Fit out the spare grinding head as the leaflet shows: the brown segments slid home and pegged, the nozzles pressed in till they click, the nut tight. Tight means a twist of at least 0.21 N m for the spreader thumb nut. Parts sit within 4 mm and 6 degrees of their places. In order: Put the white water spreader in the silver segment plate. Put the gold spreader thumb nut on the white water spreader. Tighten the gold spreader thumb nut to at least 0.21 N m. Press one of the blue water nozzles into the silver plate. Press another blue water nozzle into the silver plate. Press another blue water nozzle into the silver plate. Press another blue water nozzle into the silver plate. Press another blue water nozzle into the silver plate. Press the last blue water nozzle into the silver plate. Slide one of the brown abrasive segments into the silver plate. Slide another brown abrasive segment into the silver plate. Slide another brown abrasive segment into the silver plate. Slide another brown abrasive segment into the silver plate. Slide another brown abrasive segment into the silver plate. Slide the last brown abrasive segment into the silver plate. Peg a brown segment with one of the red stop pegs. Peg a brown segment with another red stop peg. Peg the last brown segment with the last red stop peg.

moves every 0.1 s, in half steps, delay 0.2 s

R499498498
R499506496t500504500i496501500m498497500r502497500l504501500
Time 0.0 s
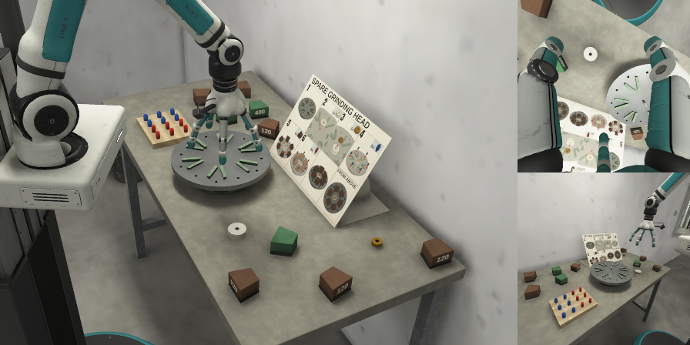C535 R484700561500600500505500600158t500410647i585472647m553573647r447573647l415472647e422565524

R500516493t500507500i493502500m496494500r504494500l507502500
R503530490t500510500i491503500m494492500r506492500l509503500
R504544489t500510500i490503500m494492500r506492500l510503500
R507558485t500509500i490503500m494492500r506492500l510503500
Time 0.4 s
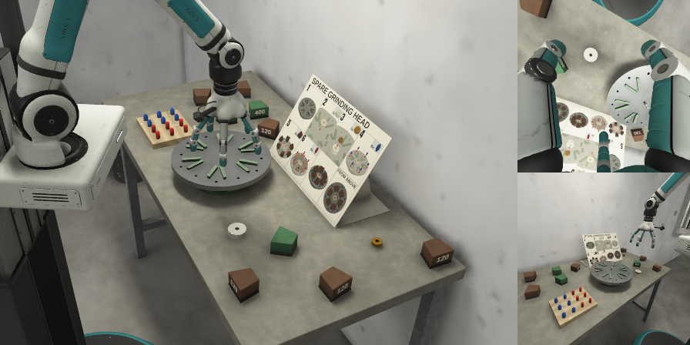C535 R485702561500600500505500600153t500416647i580474647m550568647r450568647l420474647e423566524

R508570484t500506500i490504500m494491500r506491500l510504500
R508576484t500505500i490504500m494491500r506491500l510504500
R508580484t500505500i490504500m494491500r506491500l510504500
R507580482t500507500i490503500m493491500r507491500l510503500
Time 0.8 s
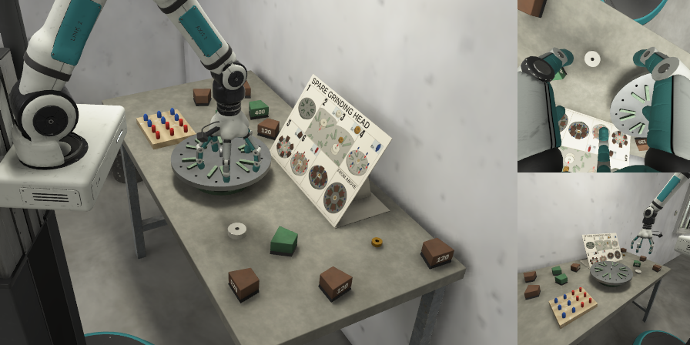C535 R487716558499600500505500600129t500426647i568478647m542558647r458558647l432478647e432571528

R507580482t500507500i489503500m493491500r507491500l511503500
R508576484t500508500i489503500m493491500r507491500l511503500
R507574485t500508500i489503500m493491500r507491500l511503500
R505568486t500509500i489504500m493491500r507491500l511504500
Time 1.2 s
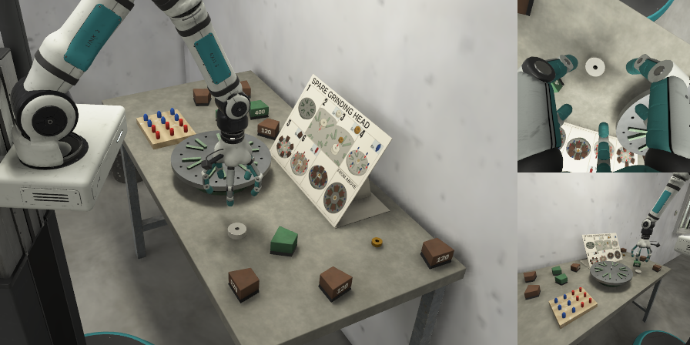C535 R489734555499600500505500600106t500434647i556482647m534547647r466547647l444482647e445580533

R505562486t500509500i490503500m494491500r506491500l510503500
R503554488t500509500i495502500m497496500r503496500l505502500
R503546490t500510500i496501500m498497500r502497500l504501500
R501538492t500510500
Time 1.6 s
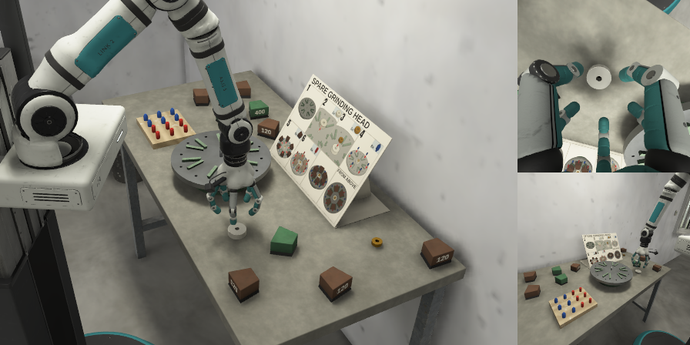C535 R490749552499600500505500600082t500445647i544486647m527537647r473537647l456486647e455591536

R502532493t500506500
R501526494t500502499i498501499m498498499r502498499l502501499
R499518496t500502500i500500499m499499500r501499500l501500500
R500510497t500502500
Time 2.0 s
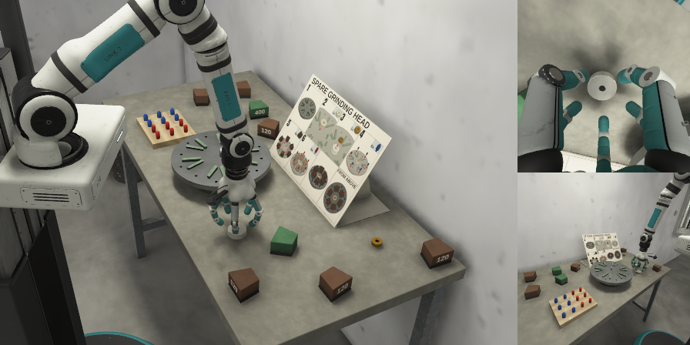C535 R491758551500600500505500600073t500455647i541486647m526536647r474536647l459486647e461598537

hold
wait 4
R496498498
R495496496
hold
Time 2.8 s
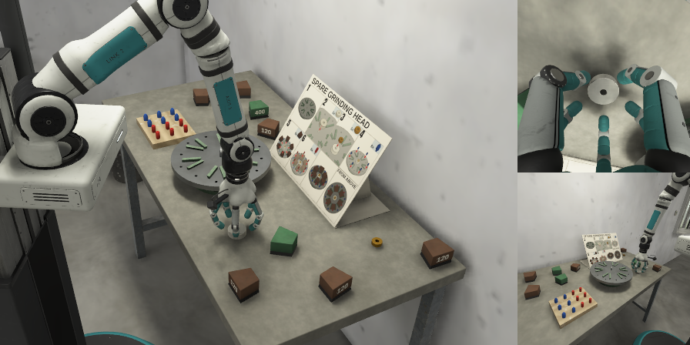C535 R492760551500600500505500600070t500457647i541486646m525535647r475535647l459486647e462600537

hold
hold
R500502500
R500506500
R499508498502500499500
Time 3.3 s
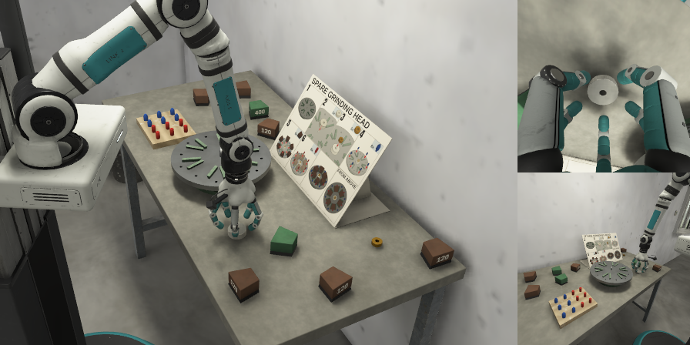C535 R491760550500600500505500600070t500457647i541486646m525535647r475535647l459486647e462600537

R499510498
R499510498
R500508500
R499508498
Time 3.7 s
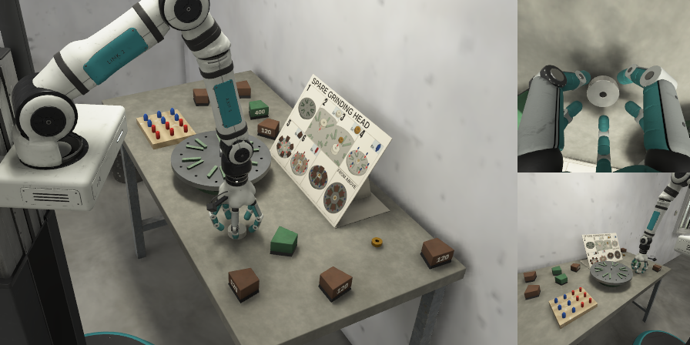C535 R491762551500600500505500600070t500457647i541486646m525535647r475535647l459486647e463602538

R499510498
R499510498
R499510498
R499510498
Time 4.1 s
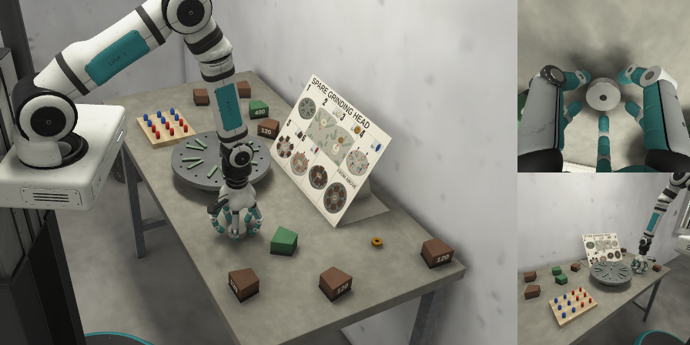C535 R492764551500600500505500600070t500457647i541486646m525535647r475535647l459486647e464604538

R497510500
R497508500
R499498498l499501500
R498498497m500501500
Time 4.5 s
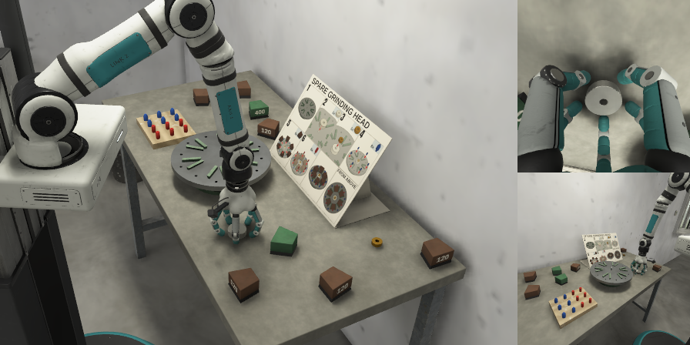C535 R492766551500600500505500600069t500457647i541486646m525534647r475534647l460486647e465606539

hold
hold
hold
hold
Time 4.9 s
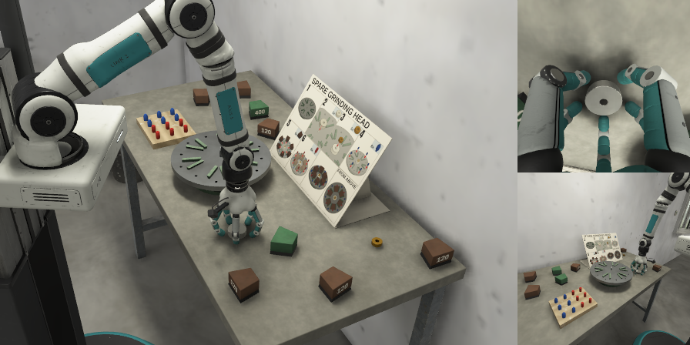C535 R492766551500600500505500600070t500457647i541486646m525535647r475535647l459487647e465606539

Rt500502500m499499500r501498500l502500500
Rt500505500i497501501m497496500r503496500l505501500
R497496500t500508500i493502501m495493500r505493500l508502500
Rt500510500i490503501m494491500r506491500l510503500
R499498498t500511500i489504500m493490500r507490500l511503500
Rt500506500i489504500m497495500r504495500l505502500
Rt500501499i494502499m500499499r501499499l506502499
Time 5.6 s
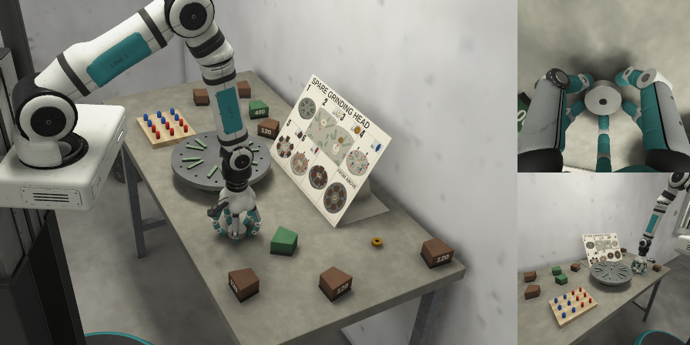C535 R492766551500600500505500600052t500466647i534489647m520528647r480527647l467489647e465606539

Rt500504498m497496498r503495498l504501499
Rt500508497i492502496m494491496r507491496l508502497
Rt500511496i488504494m491488495r509487494l512504495
Rt500511496i487504494m491488494r510487494l513504494
hold
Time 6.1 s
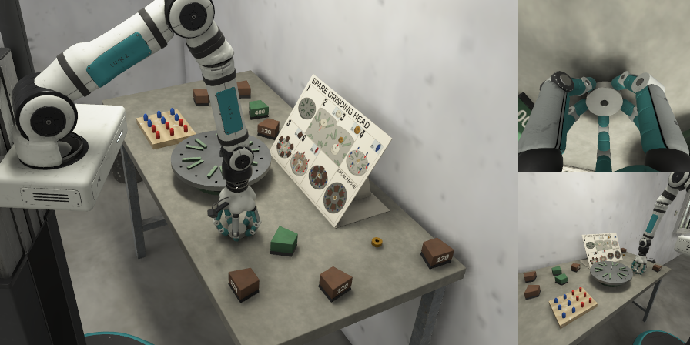C535 R492766551500600500505500600047t500469647i530490647m519526647r482525647l471490647e465606539

R497496500
R497478500l512504495
R498452504
R493428525
R487414550
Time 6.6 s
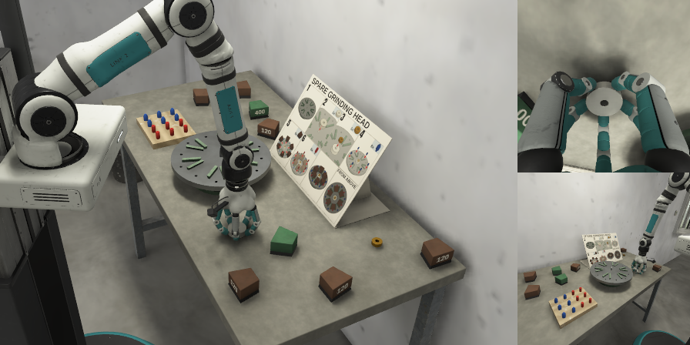C535 R492765551500600500505500600046t500469647i530490647m519525647r482525647l472490647e464604538

R481418579
R476432602
R474448616
R472462620
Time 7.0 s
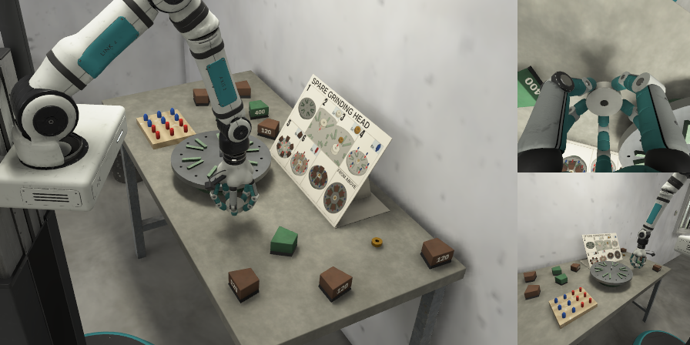C535 R489747564501600500505500600046t500469647i530490647m519525647r482525647l472490647e451590544

R472470623
R472474623
R473478615
R476480605501500502500
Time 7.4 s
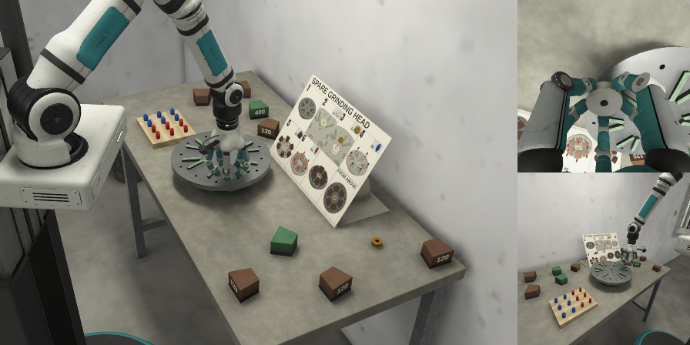C535 R484739588501600500505500600046t500469647i530490647m519525647r482525647l472490647e444590552

R480486587
R482492570
R487502550
R491510529500500500500
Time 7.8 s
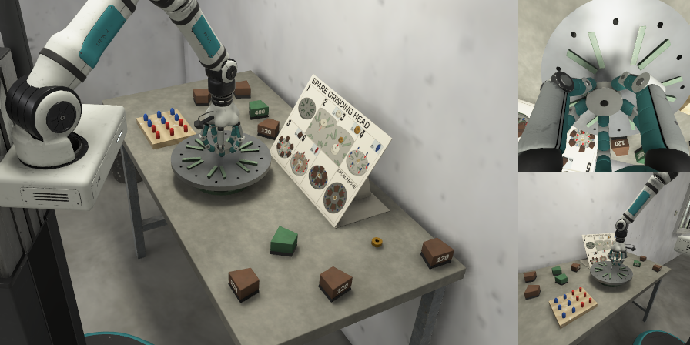C535 R479736611500600499505501600046t500469647i530490647m519525647r482525647l472490647e438593561

R496510511
hold
hold
hold
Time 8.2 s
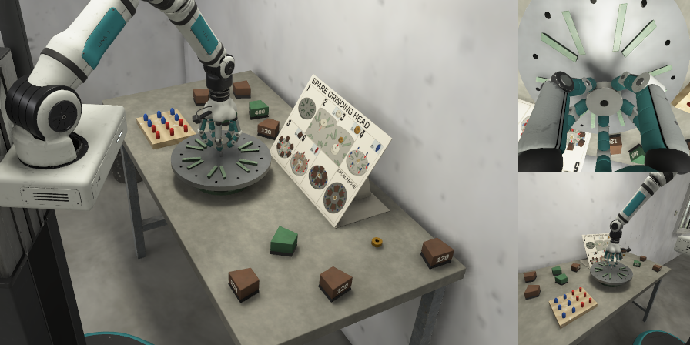C535 R477738619500600499505501600046t500469647i530490647m519525647r482525647l472490647e437597565

Ri487503495m491489495r510489494l511505495
R499498498
R500502497
R499506496
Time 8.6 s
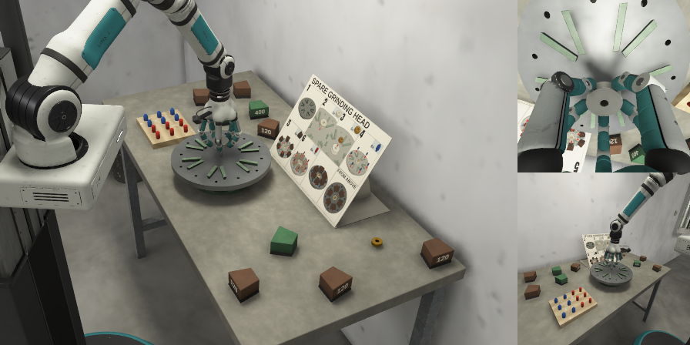C535 R477738618500600499505501600046t500469647i530490647m519526647r482525647l471491647e437597565

R499508496
R498508497
R499508498
R499508498
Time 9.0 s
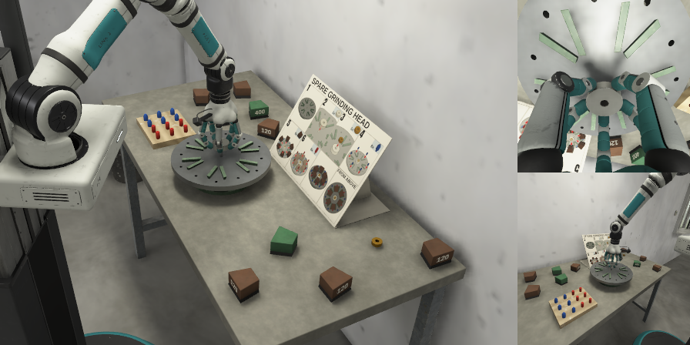C535 R478739618500600499505501600046t500469647i530490647m519526647r482525647l471491647e438598566

R499508498
R496508498
R496508498
R498508497
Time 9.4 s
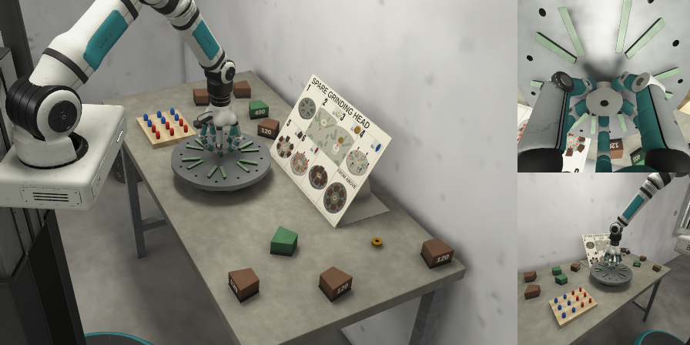C535 R478742618500600499505501600046t500469647i530490647m519526647r482525647l471491647e439599566

R499508498
R499508498
R499506498502500499500
R499506498
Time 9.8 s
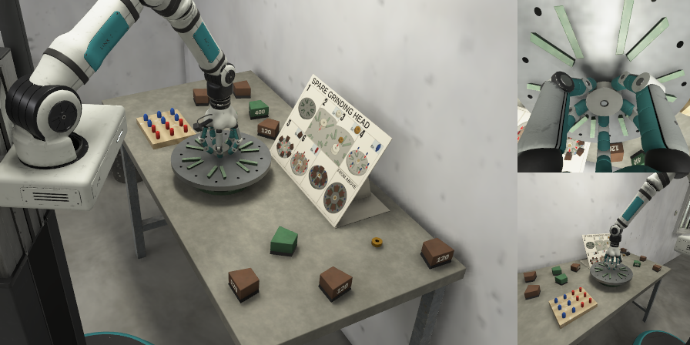C535 R477744618500600499505501600046t500469647i530490647m519526647r482525647l471491647e439601567

R497508500
R497508500
R499508498
R499508498
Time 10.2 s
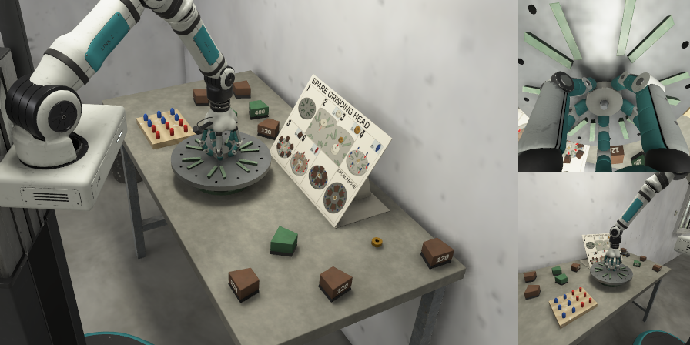C535 R477746618500600500505500600046t500469647i530490647m519525647r482525647l471491647e440602568

R499508498
R497506500
R499498498
hold
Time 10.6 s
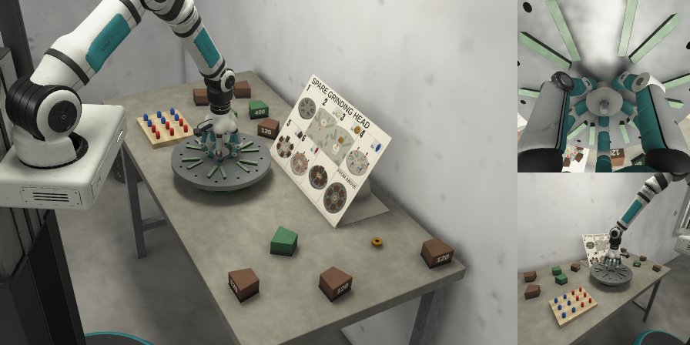C535 R478748618500600500505500600046t500469647i530490647m519525647r482525647l472491646e440604568

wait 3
Ri487505494m490490495l512504495
R497498500t500507498i491503497m493493497r507493497l508503497
Rt500502499i498501499m498498499r502498499l502501499
Rt500499500i500499500m501500500r500501500l499500500
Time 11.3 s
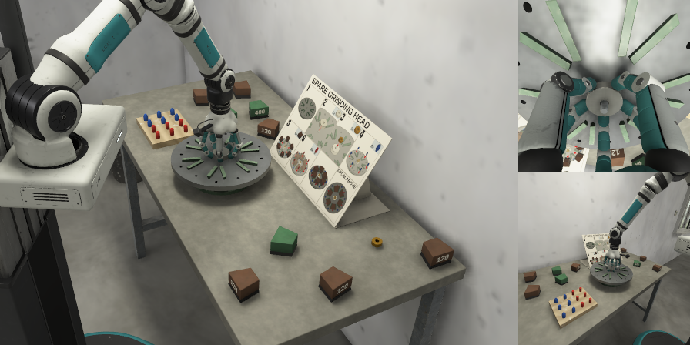C535 R478748618500600500505500600046t500469647i530490647m519525647r482525647l472491646e440603568

Ri501500500m501501500
Rt500499500i501500500r500501500l499500500
Ri501500500m500501500r500501500
Rt500497500i503499500m502503500r498503500l497499500
R498498497t500495499i505498499m502504499r496505499l495499499
Ri505499499m502503500r496505499l496499500
Rt500498500
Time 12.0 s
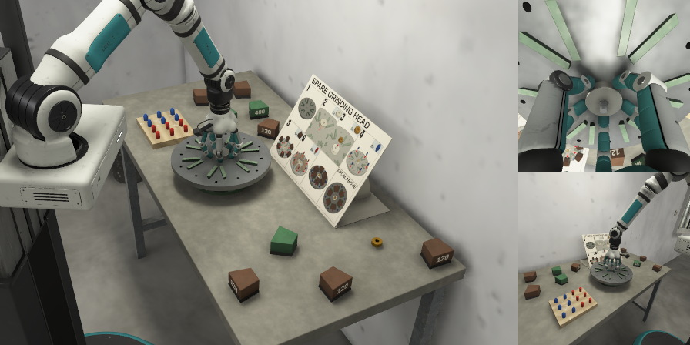C535 R478748618500600500505500600051t500466647i532489647m520527647r481527647l469490647e440603569

R499490498i501500500r500501500
R499468498t500501500i499500500r501499500
R502446493
R516436478500496500500
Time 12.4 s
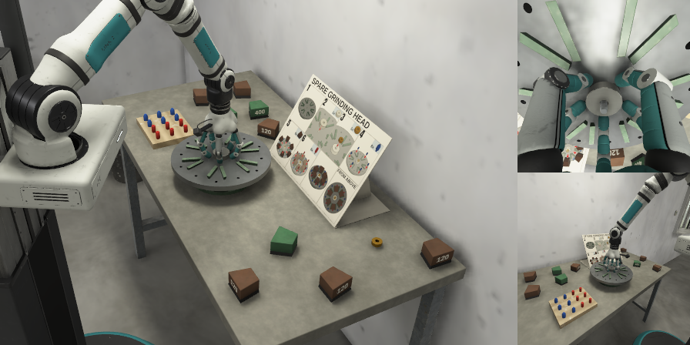C535 R478747618500600500505500600060t500462647i537488646m522530647r477531646l465489647e440603568

R535444457500494500500
R560470433498490501500
R579498415498486501500
R587512409500486500500
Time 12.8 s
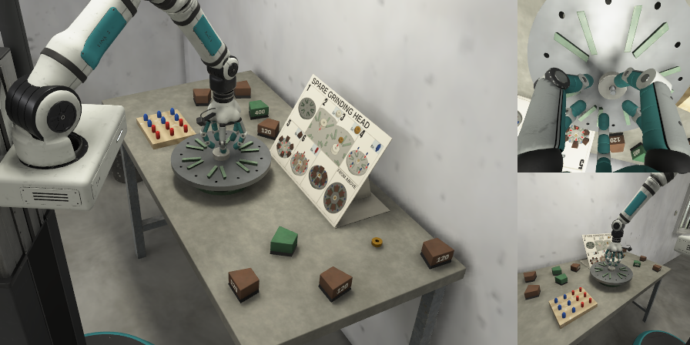C535 R483735612500600500502500600059t500463647i536488646m522530647r478530646l465489647e441594560

R584514408500486500500
R582514409499486498500
R582516409499486498500
R584516408499486498500
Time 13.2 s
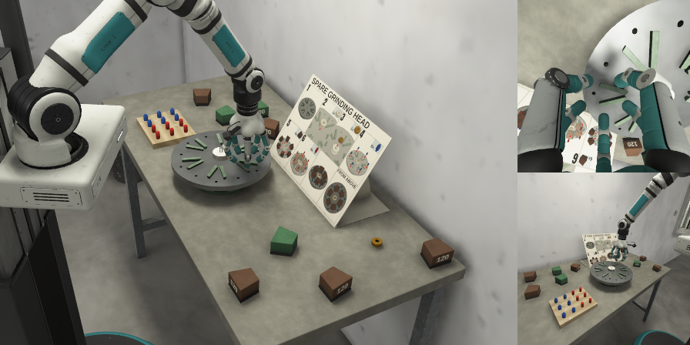C535 R502737593499600500491500600059t500463647i535488646m522530647r478530646l465489647e452597551

R584514408499486498500
R582514409500486500500
R582514409500486500500
R584514408500486497500
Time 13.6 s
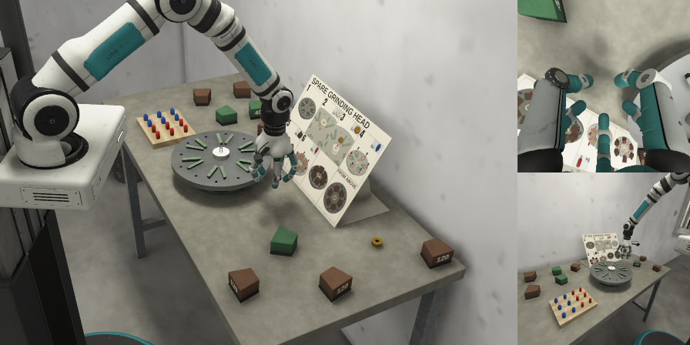C535 R518740575500600500482500598058t500463647i535488646m522530647r478530646l465489647e460600543

R584514408500486497500
R582514409499488498500
R582516409499488498500
R583516411499486498500
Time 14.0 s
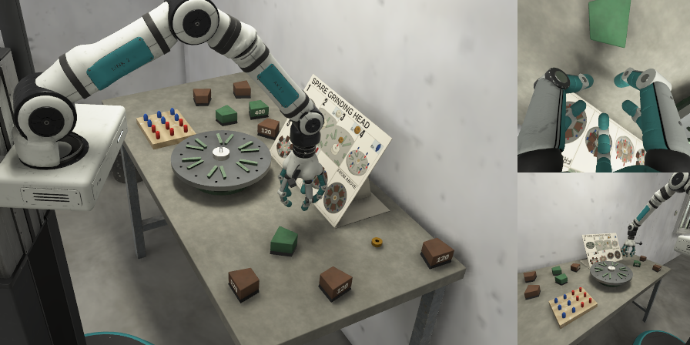C535 R539745553499600500470499595058t500463647i535488646m522530647r478530646l465489647e471611530

R579516415499486498500
R570514423499488498500
R562514432502490499500
R550514443502492499500
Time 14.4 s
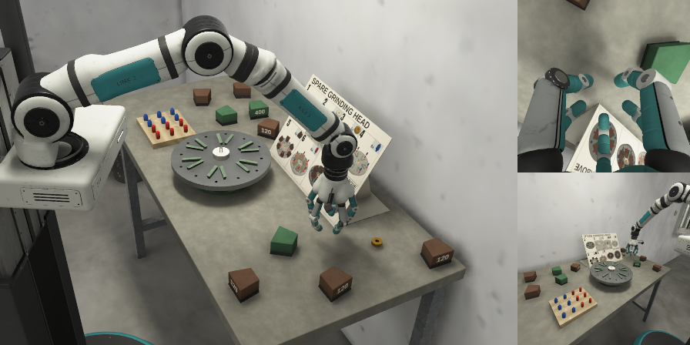C535 R555748537499600500462500592058t500463647i535488646m522530647r478530646l465489647e477621522

R538516454499494498500
R525514469499496498500
R514512482
R506506491500498497500
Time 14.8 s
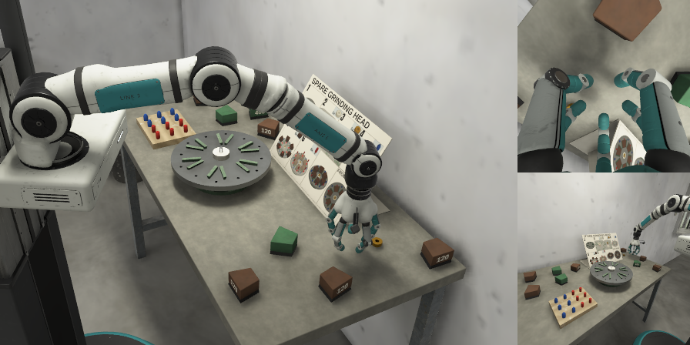C535 R567752524499600500456500590058t500463647i535488646m522530647r478530646l465489647e481634516

hold
hold
R499496498
B504505500
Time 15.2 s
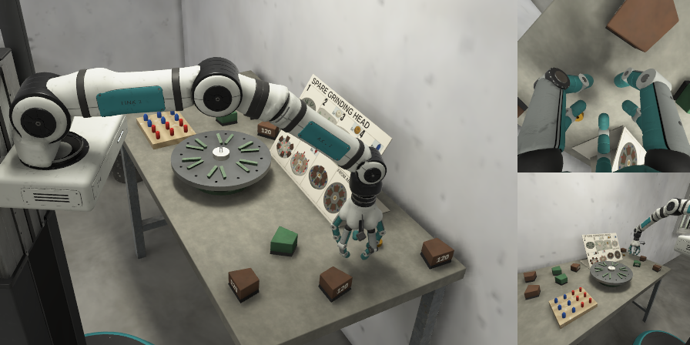C535 R569754522500600500454500589058t500463647i535488646m522530647r478530646l465489647e482638514

B512515500
B522527500
B529536500
B531538501
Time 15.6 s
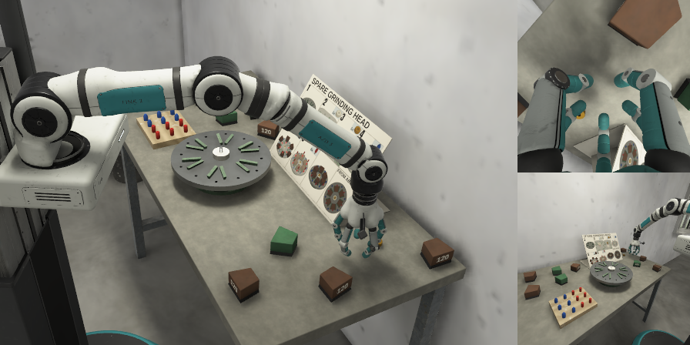C535 R571753524500600500454500589058t500463647i535488646m522530647r478530646l465489647e484638517

B527533501
B519523500
B508510500
hold
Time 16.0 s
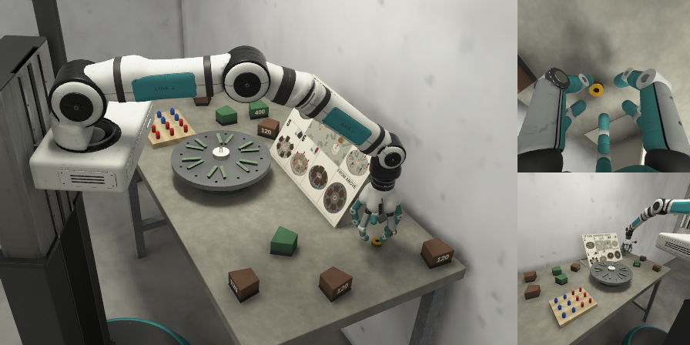C535 R586754541500600500454500589058t500463647i535488646m522530647r478530646l465489647e499637534

hold
hold
hold
hold
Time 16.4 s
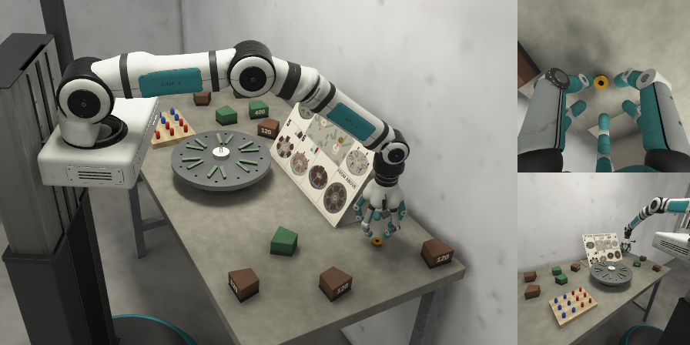C535 R586753541500600500454500589058t500463647i535488646m522530647r478530646l465489647e499637534

hold
hold
R501506492t500502500m498498500r501499500l502501500
R504516489t500505500i496502500m496495500r502496500l505502500
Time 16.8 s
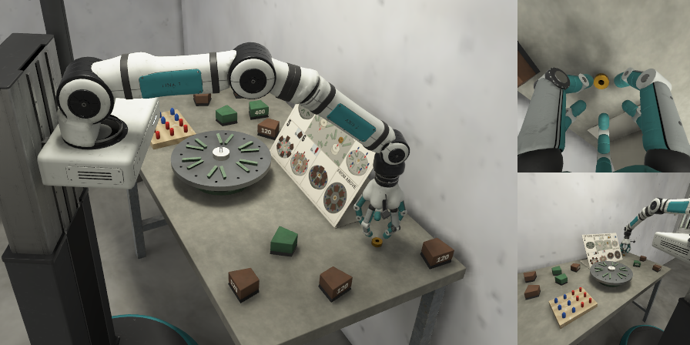C535 R586754542500600500454500589058t500463647i535488646m522530647r478530646l465489647e499638534

R501536492
R499548496t500505500m496495499r502496500l505501499
R497548500t500504500i496501500r503497500l504501499
R497534500i496501500r503497500l503501500
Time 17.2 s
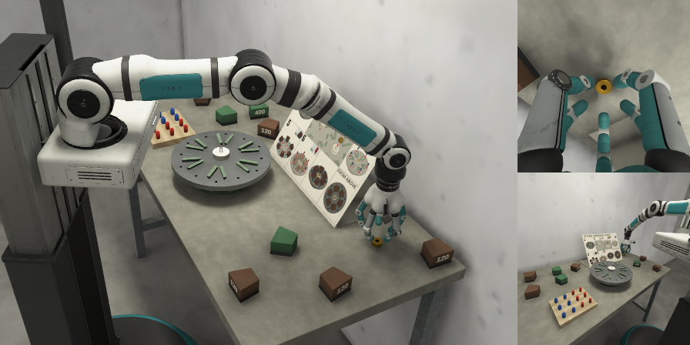C535 R587760540500600500454500589050t500467647i532490646m519526647r480527646l469490647e500646533

R497516500t500501500i499500500r501500500l501500500
Rt500504498i496501498m497495498r503496498l505502498
Rt500501500i499500500m500499500r500499500l501500500
Rt500501500m500499500r501499500l501500500
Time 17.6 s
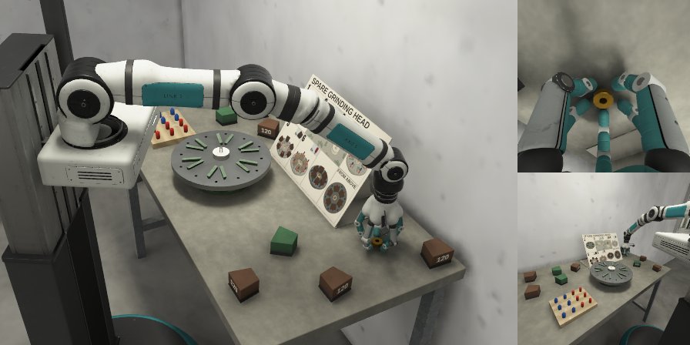C535 R587766541500600500454500589043t500471647i529491646m517524646r482524646l472491646e500651534

Rt500499501i502500501m501501501r499501501l499499501
R498498497t500503501i498501501m498498501r502498501l502501501
Rt500506501i494502501m496495501r504495501l506502501
Rt500510500i491503500m494492500r506492500l509503500
Rt500506500i489503500m494491500r507491500l511503500
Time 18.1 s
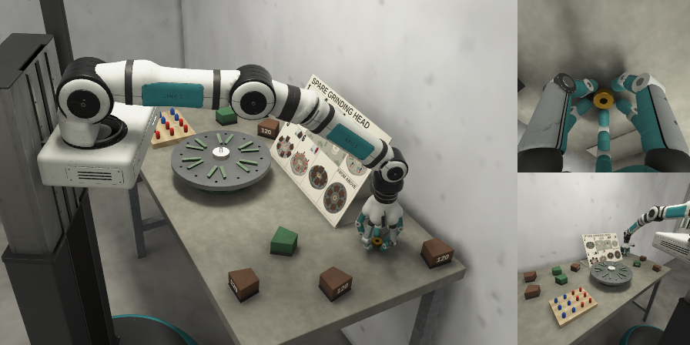C535 R587766540500600500454500589039t500473647i528491647m516522647r484523647l474492647e500651533

Rt500504499i494502499m496495499r504495499l506502499
Rt500500499i494502500m500500499r500499499l500500499
Rt500506497i495502497m495494496r503495496l506502496
Rt500509496i491503495m493490494r506491495l511504494
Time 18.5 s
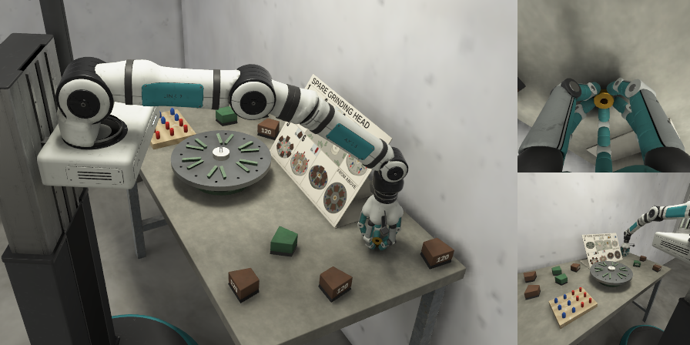C535 R587766540500600500454500589026t500479648i520493648m513517648r488517648l480493648e500650533

Rt500512495i488504493m491487493r509488493l515505493
R497492500
R497472500t500510495m491488493
R496446501500498500500
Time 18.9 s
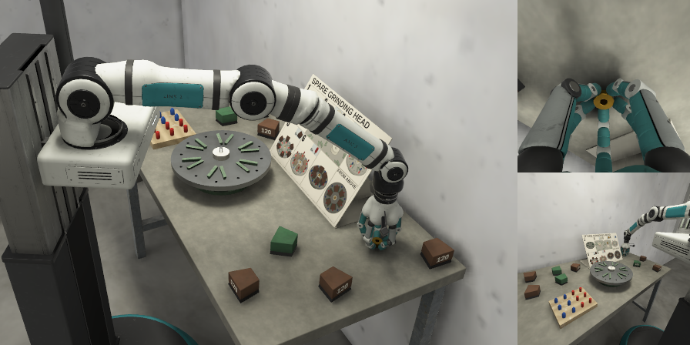C535 R587766540500600500454500589025t500480647i519494647m512516647r488516647l481494647e500650533

R484420505500494500500
R466404511500488500500
R442410523500478500500
R422428533500468500500
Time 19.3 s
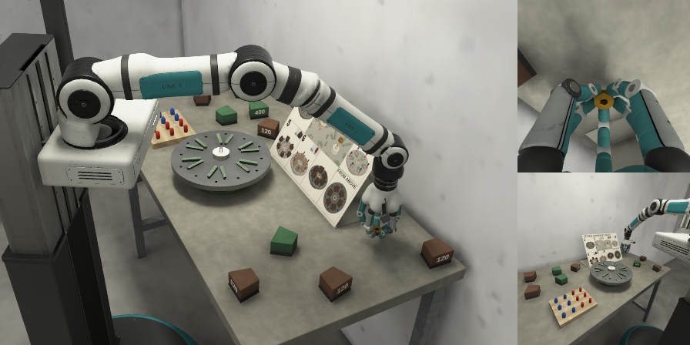C535 R585754541500600500451500587025t500480647i519494647m512516647r488516647l481494647e499639534

R405450543501462502500
R391468551501456502500
R383482557500452503500
R384488561498450501500m490489492l514503492
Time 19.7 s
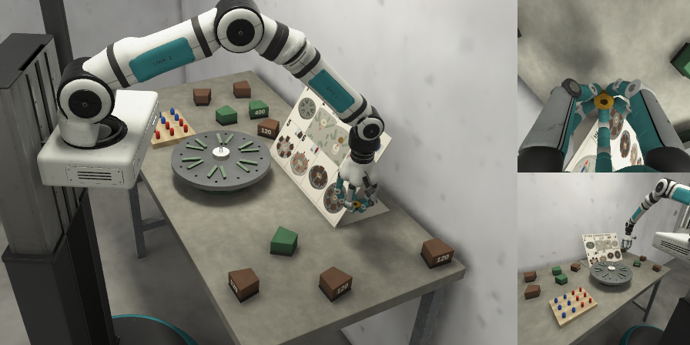C535 R568740550501600500432500573025t500480647i519494647m512516647r488516647l481494647e492613537

R385490563500450500500
R386490564501450502500
R390490566501450502500
R391490571501452502500
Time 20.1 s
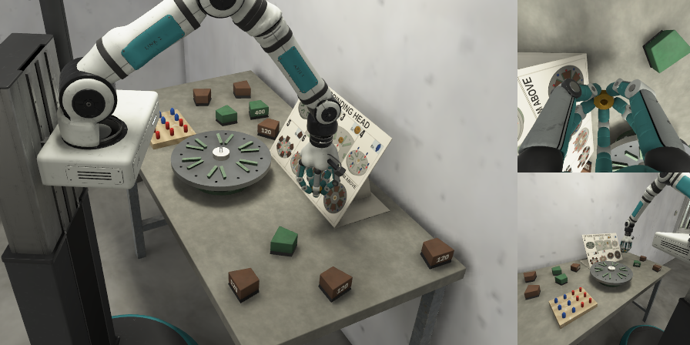C535 R543738563501600500410501543024t500480647i519494647m512517647r488516647l481494647e482597545

R393490574501452502500
R394490576500450503500
R395490577500450500500
R398490580500452500500
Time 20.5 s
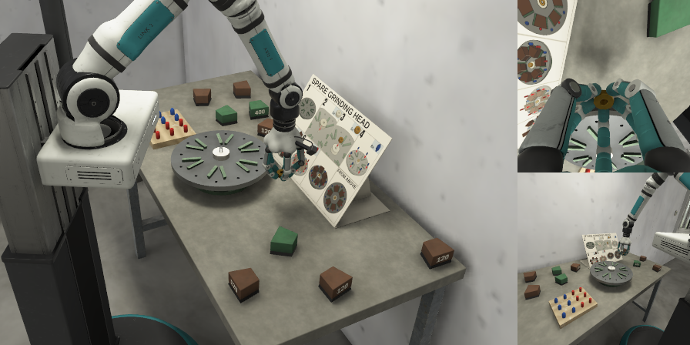C535 R520736580500600500400500507024t500480647i519494647m512517647r488516647l481494647e471588554

R400490584501452502500
R403492584501452502500
R411492581501454502500
R419494575501458502500
